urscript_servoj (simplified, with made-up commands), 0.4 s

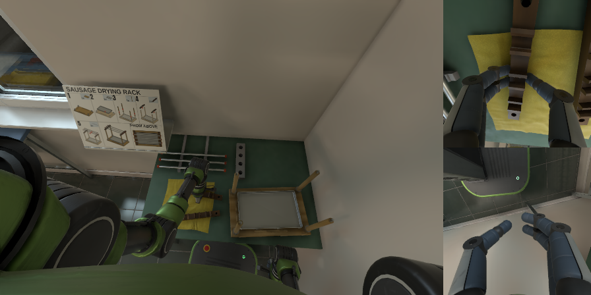R joints 0 -30 78 0 -84 0, 105 -220 750, 7 0 -100, 100 0 7, 16, tips 0 -18 145, 12 16 146, -12 16 146. L joints -6 1 69 4 -104 6, 377 181 819, 9 0 -100, -100 -1 -9, 21, tips 0 21 145, 12 -17 146, -12 -17 146. Torso joints 836. Base. Camera 97 13 1825, 49 10 -86, 20 -98 0
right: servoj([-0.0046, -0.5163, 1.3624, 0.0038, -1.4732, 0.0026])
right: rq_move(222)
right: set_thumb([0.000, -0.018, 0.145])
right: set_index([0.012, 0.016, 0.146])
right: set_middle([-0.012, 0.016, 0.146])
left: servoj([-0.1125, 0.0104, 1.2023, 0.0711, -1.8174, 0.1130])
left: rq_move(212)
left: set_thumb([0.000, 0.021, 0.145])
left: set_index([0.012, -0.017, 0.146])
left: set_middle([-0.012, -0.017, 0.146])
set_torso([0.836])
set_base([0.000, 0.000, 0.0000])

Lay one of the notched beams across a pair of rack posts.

right: rq_move(223)
right: set_index([0.012, 0.015, 0.146])
right: set_middle([-0.012, 0.015, 0.146])
left: servoj([-0.1187, -0.0187, 1.2660, 0.0672, -1.8261, 0.1227])
left: rq_move(245)
left: set_thumb([0.000, -0.007, 0.133])
left: set_index([0.012, 0.002, 0.138])
left: set_middle([-0.012, 0.004, 0.137])
set_base([0.000, 0.000, 0.0002])
